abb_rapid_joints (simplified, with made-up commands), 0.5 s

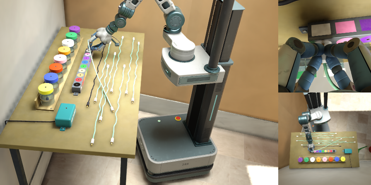R joints 85 -76 29 125 5 -16 -31, 556 -266 70, 64 -18 -74, 73 44 53, 9, tips 0 -12 155, 10 0 154, 0 16 157, -19 0 157. Torso joints 582. Base. Camera 729 1456 1049, -22 -76 -61, -97 23 6
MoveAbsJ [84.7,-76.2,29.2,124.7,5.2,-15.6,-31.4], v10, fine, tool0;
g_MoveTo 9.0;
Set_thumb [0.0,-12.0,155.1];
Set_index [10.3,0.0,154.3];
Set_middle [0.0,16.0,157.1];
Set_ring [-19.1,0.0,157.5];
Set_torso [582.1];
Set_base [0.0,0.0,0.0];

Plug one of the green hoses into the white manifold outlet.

MoveAbsJ [84.6,-76.0,29.9,124.7,5.0,-16.2,-31.4], v10, fine, tool0;
g_MoveTo 0.0;
Set_thumb [0.0,-11.1,154.6];
Set_index [7.8,0.0,153.2];
Set_middle [0.0,7.2,152.9];
Set_ring [-8.1,0.0,152.5];
